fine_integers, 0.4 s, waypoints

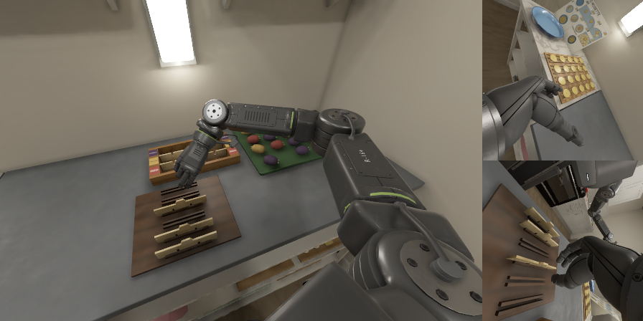R 498 -102 971, 29 41 -87, -75 66 7, 22, tips 12 22 105, 20 56 105, 5 56 106, -9 34 56, -18 33 50. L 422 606 1056, 69 -68 -25, -50 -70 50, 81, tips 13 10 103, 18 -89 104, 3 -90 105, -11 -90 102, -24 -88 86. Base. Head -33 42. Camera 123 -44 1358, 63 -40 -67, -54 -84 0
49798,-10248,97069,-10712,24460,3710,2157,1246,2205,10497,1986,5625,10502,518,5619,10556,-869,3360,5556,-1763,3293,4997,42172,60561,105634,20150,-2328,12381,8060,1266,1034,10330,1773,-8905,10425,334,-8955,10524,-1054,-9010,10210,-2366,-8789,8573,0,0,0,-5707,7309

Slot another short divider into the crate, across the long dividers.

40924,-5150,94509,-16355,20489,5211,2183,1252,2165,10493,1985,5630,10501,517,5622,10553,-876,3348,5553,-1730,3299,5004,42171,60595,105588,20155,-2324,12383,8060,1266,1034,10330,1773,-8905,10425,334,-8955,10524,-1053,-9010,10210,-2366,-8789,8573,-6,-7,-1,-5707,7309
